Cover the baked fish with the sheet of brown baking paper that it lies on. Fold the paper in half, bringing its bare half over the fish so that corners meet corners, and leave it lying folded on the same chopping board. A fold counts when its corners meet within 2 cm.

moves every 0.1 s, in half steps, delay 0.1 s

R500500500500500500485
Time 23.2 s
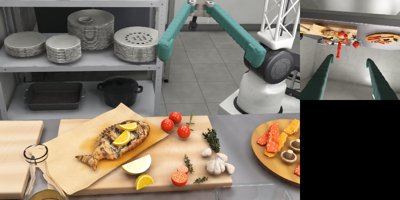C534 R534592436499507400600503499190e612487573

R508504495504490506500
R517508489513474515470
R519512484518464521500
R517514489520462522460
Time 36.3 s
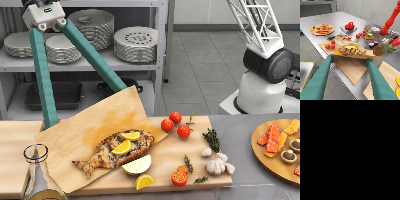C534 R472632417547573451428500430186e530519528

hold
R500500500
hold
R500500500502500502500
R502498498511500511500
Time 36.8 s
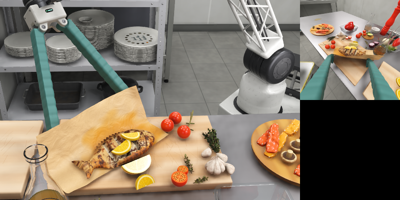C534 R472633417547574452428500430186e531519528

R504494496520500520500
R505492494524500524500
R506496496526500526500
R507498493526500526500
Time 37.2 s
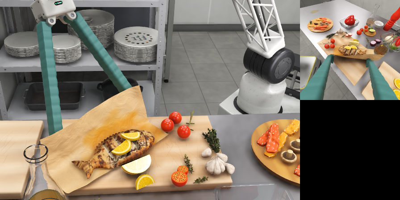C534 R473632416534587465428500430186e541514523

R509494491524500526500
R509500489524500526500
R511502491526500526500
R511502489526500526500
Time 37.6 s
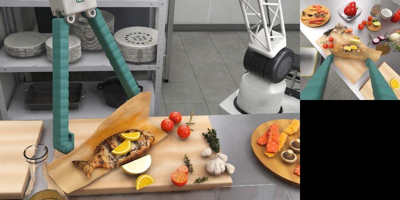C534 R475631414520596480428500430186e550512519

R511504489524500524500
R511510489522500522500
R507518491518500519500
R505522494511500511500
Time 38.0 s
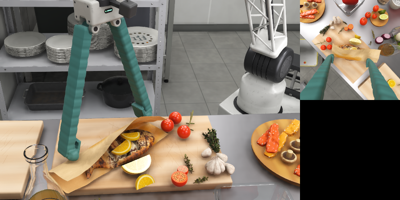C534 R477633412503600496428499430186e559511511

R504518498
R502512498
R500500500498500498497
R502478496494500495500
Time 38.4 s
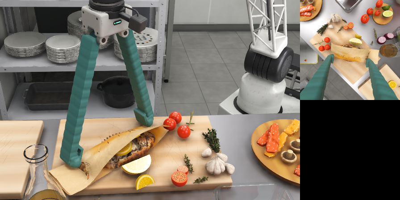C534 R478636411500600500428500430186e561512508

R505454494489500491495
R513440487483500483500
R520440478478500478492
R526448474474500474496
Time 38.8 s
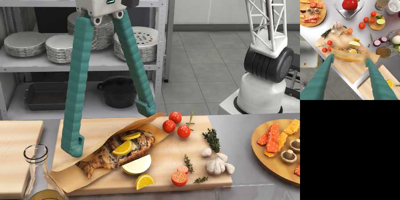C534 R480626409508599491428499430179e560511511

R530458469472498472500
R530466471471498470500
R530474469471500470497
R530476469472500472500
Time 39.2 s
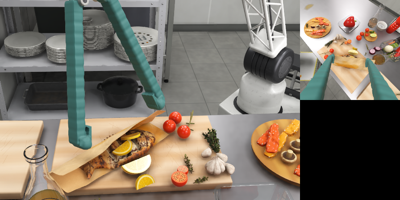C534 R486618403527592473429500430179e555511517

R530480469472500472494
R530488469473500470500
R530494469471500470500
R530510469472500472500
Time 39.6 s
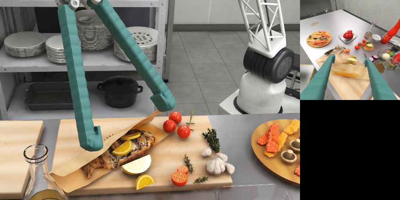C534 R492614396543579456429500430173e548512520

R528522474474500474500
R515520483485500483500
R505506494493500493500
hold
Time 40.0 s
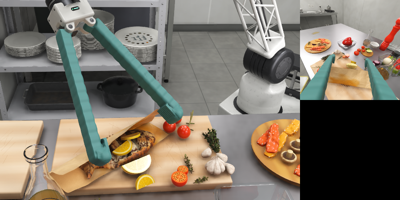C534 R497617391554564445429500430173e542515521

hold
hold
hold
R498518502
R496538504
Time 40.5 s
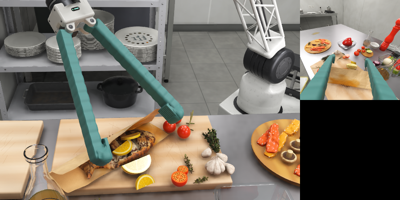C534 R497617391554564445429500430173e541515521

R493544507
R491538511
R487534513
R483528515
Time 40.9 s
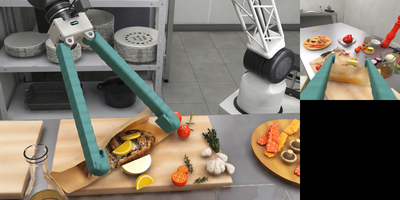C534 R495626393554563445429500430173e539517520

R482520520
R480514524
R478508524
R478506522
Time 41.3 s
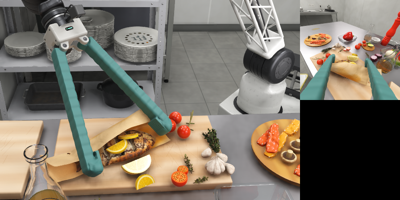C534 R491630397554564445428500430173e536518521

R485502515
R496498504
R511484489502500502500
R518470480504500506500
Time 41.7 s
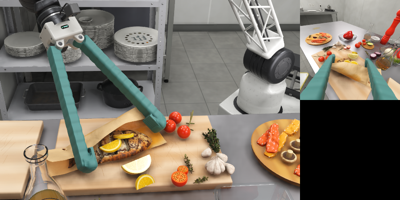C534 R489630399554564445428500430173e535518522

R515454485509500511500
R506450496513500515504
R500456502517500517500
R496466504517500517500
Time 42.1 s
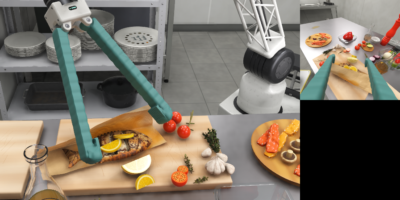C534 R491621397548572450429500430173e541515522

R496478504511500511500
hold
hold
hold
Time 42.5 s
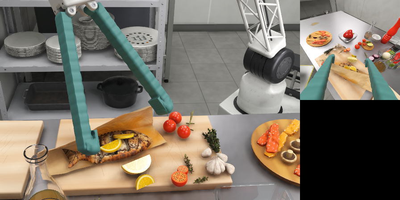C534 R490617398543579456429500430177e546513521

hold
hold
R487488509511504509503
R476476520522508518505
R474470524526508524500
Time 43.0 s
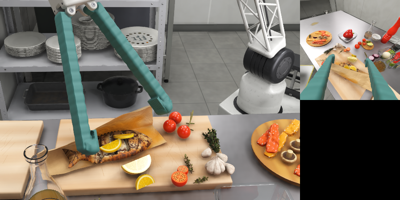C534 R489617399541580457428500431177e547512521

R470480525526508524506
R470490525526510524500
R470496527528510522503
R472500528530508520500
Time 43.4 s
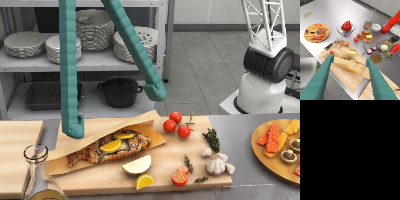C534 R483612405523594473423500437186e555510518

R470504529530508518500
R476514528527508516500
R482528526525508516500
R491540515517506513500
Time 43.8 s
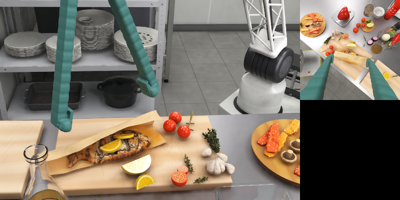C534 R477613410511599489419503441188e556512513

R498544504507506507500
R502544496500506504500
R505542492498506502500
R505540490498504504500
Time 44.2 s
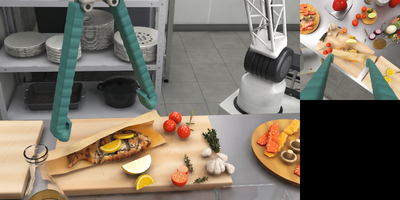C534 R476623412505600496416502445188e558512510

R503536490500504504500
R505534492500504504500
R505534492500504502496
R509524487500504502500
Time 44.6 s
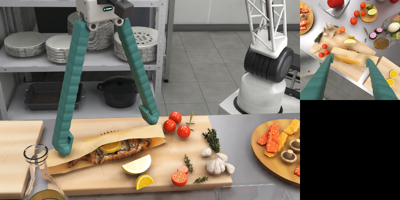C534 R478632409502600496414500449188e560512509

R509520483500506502493
R511512483500506500500
R509508485
R505506490498502500500
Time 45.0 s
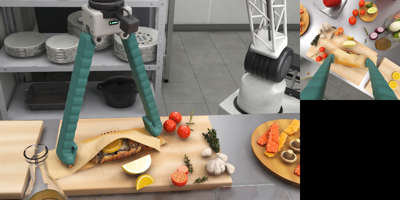C534 R479635407502600497412500452181e560512507

R502500494498502500505
R502486494
R504468494498500500507
R504448496496500502500
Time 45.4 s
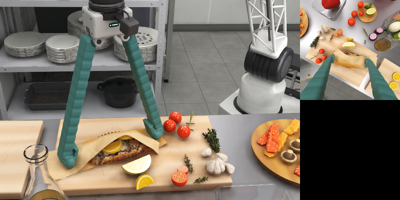C534 R480633405502600496412500453183e561512506

R504438496494500500500
R504430498490500501500
R502432500486500501500
R502454502
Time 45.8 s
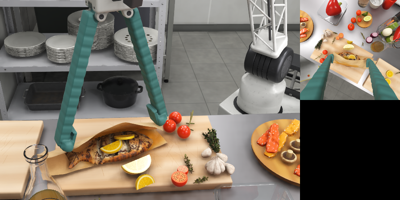C534 R481622404501600492412497453188e563510510

R500484500496500500500
hold
hold
R486490499495526492470
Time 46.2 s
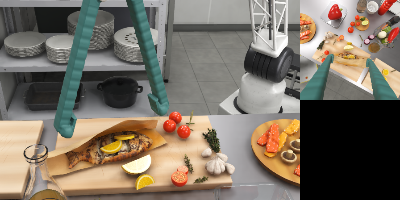C534 R481616404500599488412495453188e565508514

R474480496491550483460
R466478497488560479460
R467482495488560481460
R470482496488558481460
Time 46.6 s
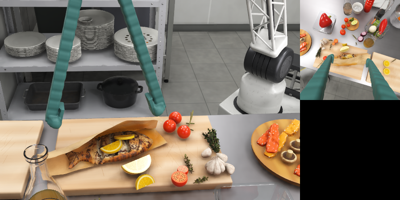C534 R476613403505598482402502481182e560509515

R470486496488556481460
R468490497489554483460
R467492495489552483460
R468496497489552485460
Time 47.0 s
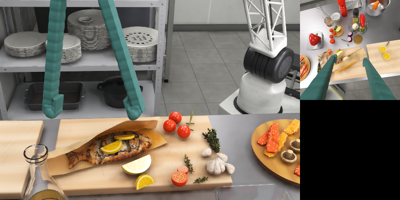C534 R470610402509595471404516522146e556509519

R468500497491552485460
R468500497491550487460
R466506497491550487460
R468504497491550487460
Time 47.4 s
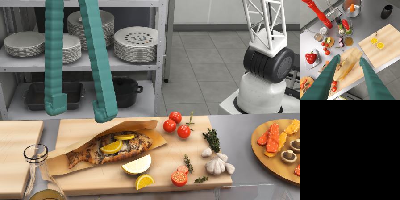C534 R462610402507592461421529555110e555508524

R466506499491550489460
R466510497491546489463
R470514496491542487471
R477530494491532487500
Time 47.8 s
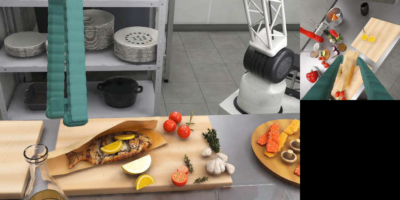C534 R455611401501589454449540576074e556506528

R487544491489520489500
R495556492489508493500
R502556494492502499500
R506536496496500500500
